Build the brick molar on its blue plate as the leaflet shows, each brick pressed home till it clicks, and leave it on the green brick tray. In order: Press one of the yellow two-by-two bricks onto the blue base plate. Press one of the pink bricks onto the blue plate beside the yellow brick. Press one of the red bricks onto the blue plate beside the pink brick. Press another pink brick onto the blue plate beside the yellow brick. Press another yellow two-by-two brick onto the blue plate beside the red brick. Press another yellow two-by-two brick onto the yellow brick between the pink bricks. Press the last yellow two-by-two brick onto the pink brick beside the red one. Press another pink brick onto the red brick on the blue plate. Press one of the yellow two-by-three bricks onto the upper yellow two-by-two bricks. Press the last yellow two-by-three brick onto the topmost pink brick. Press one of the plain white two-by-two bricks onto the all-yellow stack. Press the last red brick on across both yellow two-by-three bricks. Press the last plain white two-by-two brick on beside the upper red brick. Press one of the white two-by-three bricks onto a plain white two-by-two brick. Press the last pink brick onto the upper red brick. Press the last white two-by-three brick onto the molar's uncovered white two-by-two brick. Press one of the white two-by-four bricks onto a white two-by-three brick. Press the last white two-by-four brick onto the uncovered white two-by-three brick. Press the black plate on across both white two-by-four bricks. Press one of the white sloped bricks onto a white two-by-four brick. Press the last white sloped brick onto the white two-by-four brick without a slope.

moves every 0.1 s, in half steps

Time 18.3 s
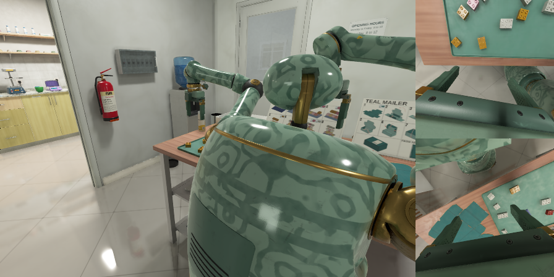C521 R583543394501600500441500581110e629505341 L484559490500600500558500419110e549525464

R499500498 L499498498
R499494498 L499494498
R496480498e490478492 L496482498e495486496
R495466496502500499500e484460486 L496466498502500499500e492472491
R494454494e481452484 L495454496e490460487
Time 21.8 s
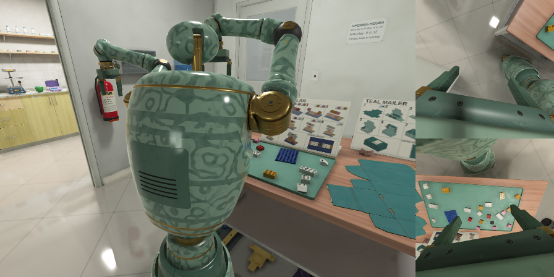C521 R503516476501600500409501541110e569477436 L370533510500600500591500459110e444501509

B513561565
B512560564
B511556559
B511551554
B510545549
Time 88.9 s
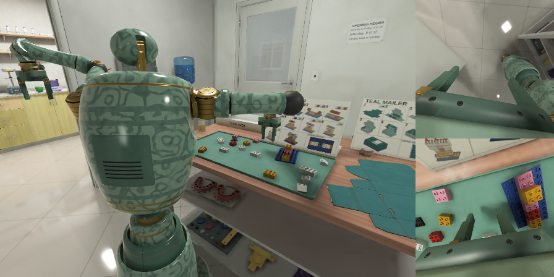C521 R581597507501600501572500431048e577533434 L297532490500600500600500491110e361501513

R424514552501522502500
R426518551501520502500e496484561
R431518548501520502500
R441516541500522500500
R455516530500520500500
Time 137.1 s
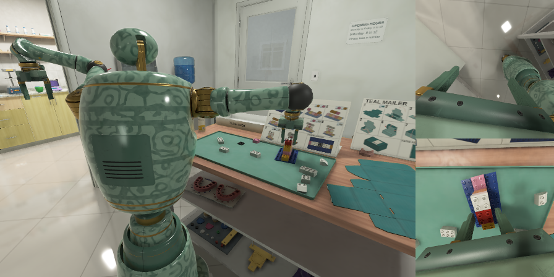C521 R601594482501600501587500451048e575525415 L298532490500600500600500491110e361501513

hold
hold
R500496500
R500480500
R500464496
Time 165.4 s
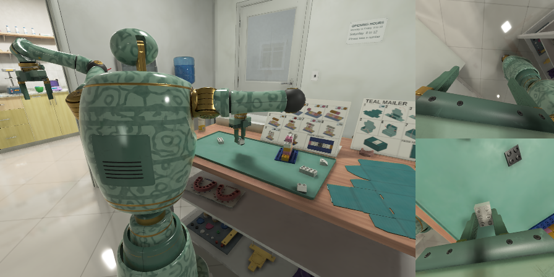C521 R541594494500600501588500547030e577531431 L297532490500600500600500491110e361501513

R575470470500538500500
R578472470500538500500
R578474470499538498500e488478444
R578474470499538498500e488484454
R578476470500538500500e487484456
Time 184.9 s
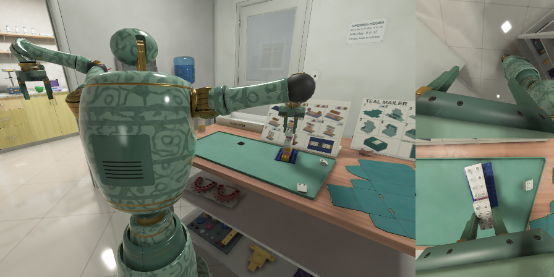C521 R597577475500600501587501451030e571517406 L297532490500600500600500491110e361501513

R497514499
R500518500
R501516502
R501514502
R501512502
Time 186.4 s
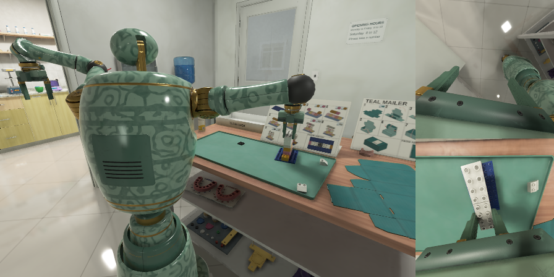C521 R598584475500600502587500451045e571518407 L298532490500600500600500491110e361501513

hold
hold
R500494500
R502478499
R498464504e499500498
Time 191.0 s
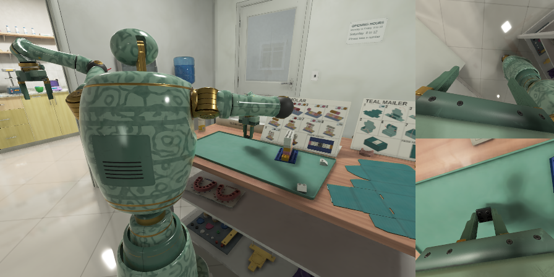C521 R559597519500600501573501431030e576540448 L298532490500600500600500491110e361501513

R567456442500490500500
R569456441499490498500
R570456438499488498500
R568458439500490500500
R570460438498490501500
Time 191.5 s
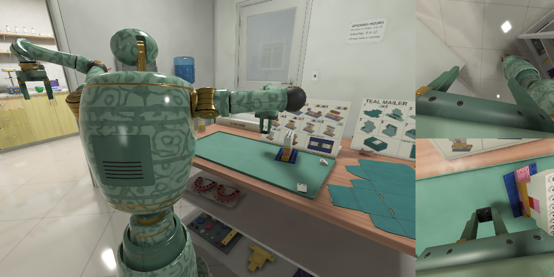C521 R579585502500600502579501439030e577529429 L297532490500600500600500491110e361501513

R571462440497490499500
R571460440499490498500
R567466442500490500500
R562478445500488500500e491484463
R551488454499490498500
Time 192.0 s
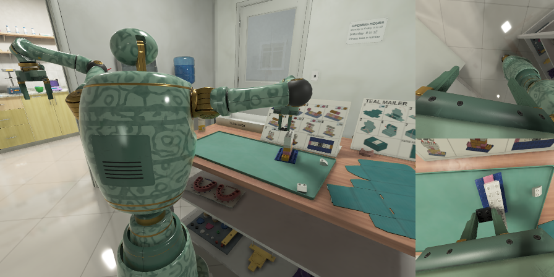C521 R596577487500600502585501447030e575522417 L297532490500600500600500491110e361501513

R540496466499492498500
R524502478500494500500
R511508491
R502510499
hold
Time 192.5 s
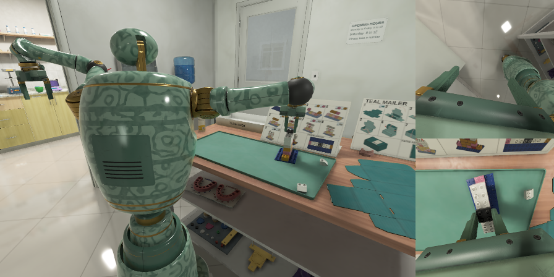C521 R602578482500600501587501450030e574520414 L298532490500600500600500491110e361501513

hold
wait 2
R499502498
R499506498
R500508500
R500510500
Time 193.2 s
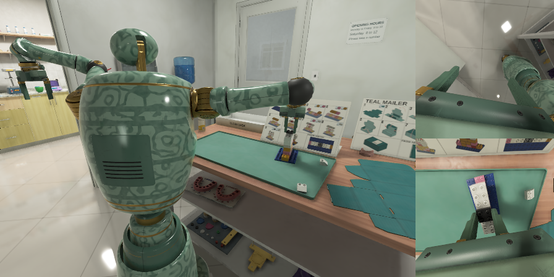C521 R602579482500600501587501450030e574521414 L297532490500600500600500491110e361501513

R500518500
R499524498
R499520498
R499520498498500501500
hold
hold
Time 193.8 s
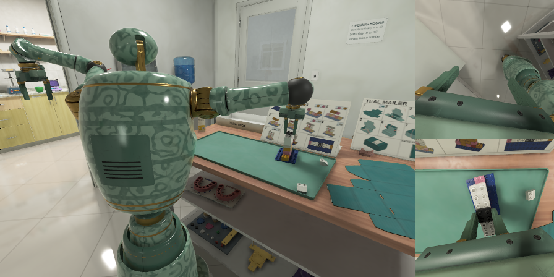C521 R601581482500600502587500450030e574521414 L297532490500600500600500491110e361501513

R499510498
R499500498500500500518
R499498498
hold
hold
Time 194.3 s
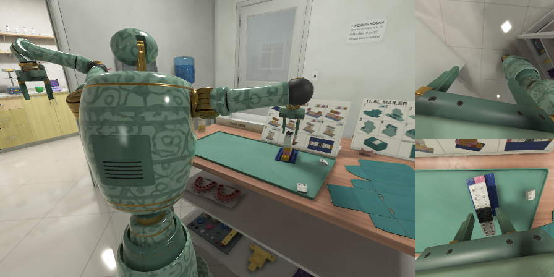C521 R601581482500600502587500450048e574521414 L297532490500600500600500491110e361501513

R500496500
R500486500
R502474499500502500500
R509476492500510500500
R518482487500520500500
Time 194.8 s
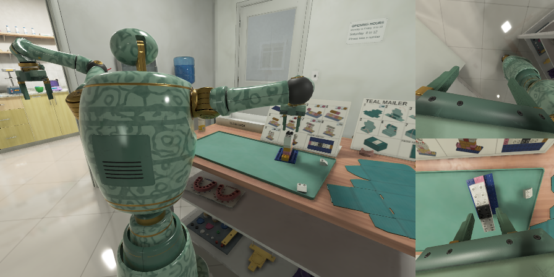C521 R602577481500600502585501447048e574520413 L297532490500600500600500491110e361501513

R525490480500528500500
R532494475500534500500e499502494
R535498473500536500500e500504496
R535502473500534500500e500504496
R532512475499534498500
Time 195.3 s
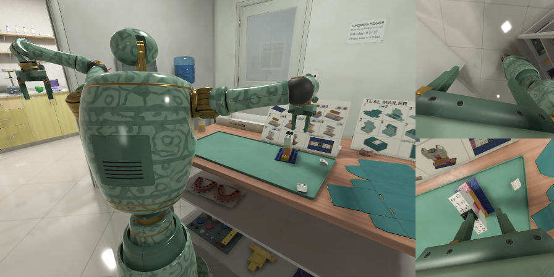C521 R610575476500600501567501426048e573520412 L297532490500600500600500491110e361501513

R528522478499534498500
R527528479500534500500
R525530480500534500500
R525530480500534500500
R525530480500534500500
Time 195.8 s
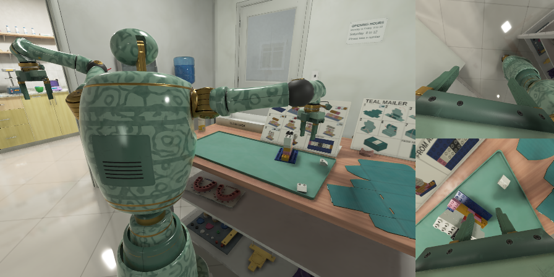C521 R618583469500600501536501407048e574522412 L297532490500600500600500491110e361501513

R525530480500534500500
R525532480499536498500
R525532480499536498500
R526530481502534499500
R526530481502534499500
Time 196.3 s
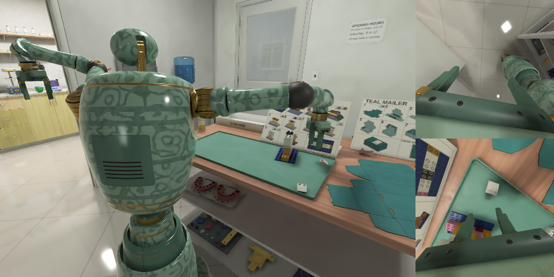C521 R626592464500600501503501400048e574524413 L297532490500600500600500491110e361501513

R525530480500534500500
R525530480500534500500
R525530480500534500500
R524528482500534500500
R521524485500534500500
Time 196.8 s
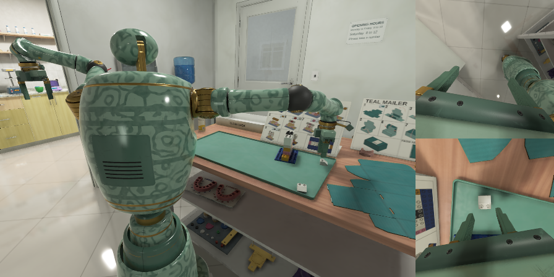C521 R633601459499600501470501405048e576527417 L297532490500600500600500491110e361501513

R516518488499530498500
R511512491501524497500
R504506495502514499500
R501500497500504500500
hold
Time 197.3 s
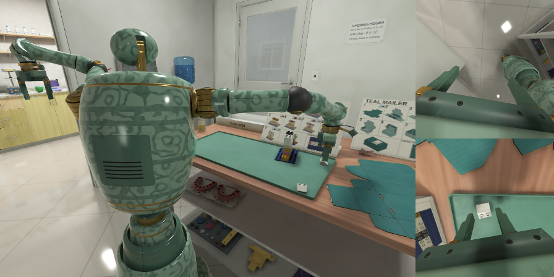C521 R635604457500600501453501412048e576529419 L297532490500600500600500491110e361501513

hold
R501516502500498500500
R503532501500496500500
R501532502
R500520500
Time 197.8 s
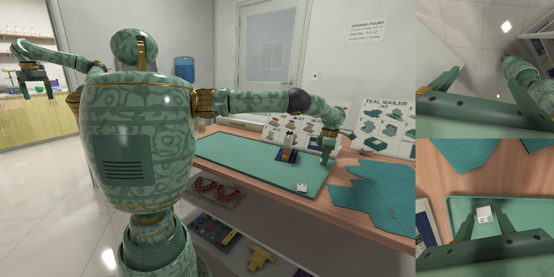C521 R636609457500600501454501411048e576530422 L298532490500600500600500491110e361501513

R500508500
hold
hold
R499500498500500500460
R499500498500500500460
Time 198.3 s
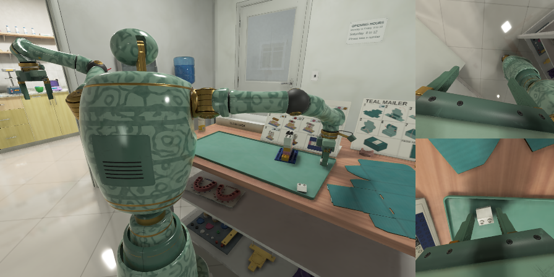C521 R636611458500600501454501411039e576531422 L298532490500600500600500491110e361501513

R500498500500500500461
R500498500
R500496500
R499478498e500500488
R499460498500498500500e497498480
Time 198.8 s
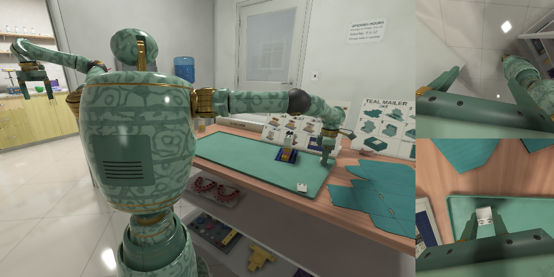C521 R635607458500600501455501411030e576531421 L298532490500600500600500491110e361501513

R495460503500490500500e498494485
R492468510500480500500
R487472517500472500500
R482472523501468502500
R478472525500466500500
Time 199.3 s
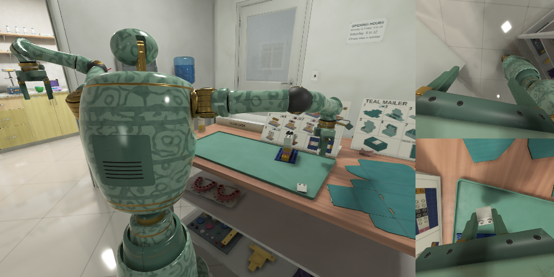C521 R633599461500600501473501404030e576528418 L298532490500600500600500491110e361501513

R477470528500464500500
R477470528500466500500
R477470528500466500500
R477470528500466500500
R476470526498466501500
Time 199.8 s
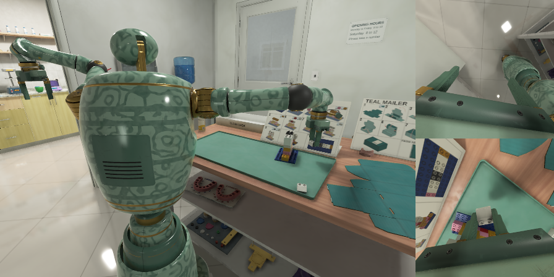C521 R626591469501600501507501400030e575526417 L298532490500600500600500491110e361501513

R476472526498466501500
R476472529501464502500
R476472529501466502500
R477470528500466500500
R477470528500466500500
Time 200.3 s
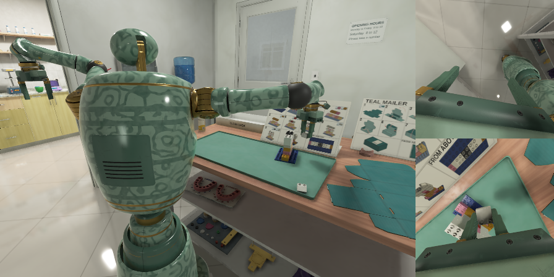C521 R620583477500600501539500408030e576524419 L298532490500600500600500491110e361501513

R477470528500466500500e502504511
R477472528500466500500e503506512
R474476530501466502500e503506512
R472484531501466502500
R473492533500466500500
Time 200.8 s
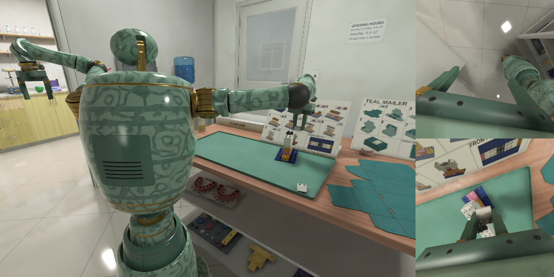C521 R612576486500600501570501428030e576525422 L297532490500600500600500491110e361501513

R475498532500466500500
R476498529500466500500
R480498522500470500500
R488500515500476500500
R494506509501486502500
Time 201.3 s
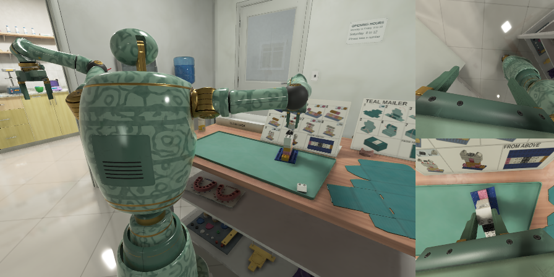C521 R607576492500600501587500450030e577527426 L297532490500600500600500491110e361501513

R497510502
hold
R501502497
hold
hold
R500502500
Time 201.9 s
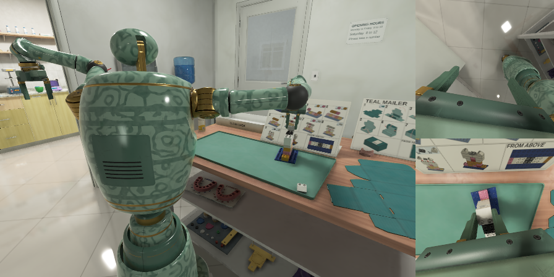C521 R607577492499600501587501451030e577527426 L297532490500600500600500491110e361501513

R500504500499500498500
R500508500
R500512500
R499518498
R499522498
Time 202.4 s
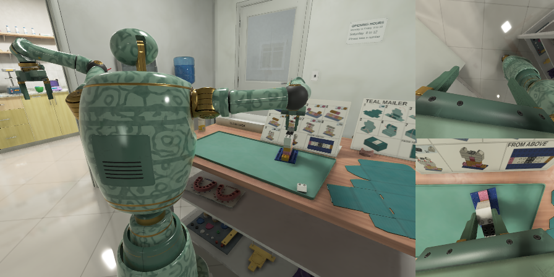C521 R607580493500600501587500451030e577527426 L297532490500600500600500491110e361501513

R499520498
hold
hold
R500510500
R500500500500500500518
R499498498
